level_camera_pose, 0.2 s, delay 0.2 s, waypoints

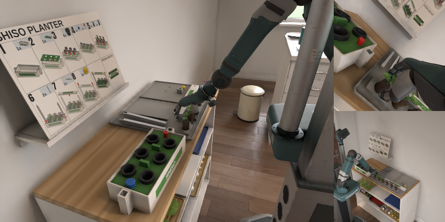R 64 513 796, -8 100 4, -93 -8 35, 41, tips 15 19 125, 21 74 126, 4 75 125. Base. Camera 1438, -2 51 86, 100 4 0
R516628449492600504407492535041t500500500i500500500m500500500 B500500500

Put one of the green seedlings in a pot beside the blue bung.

R516629449492600504406491534026t500507499i500491499m500492499
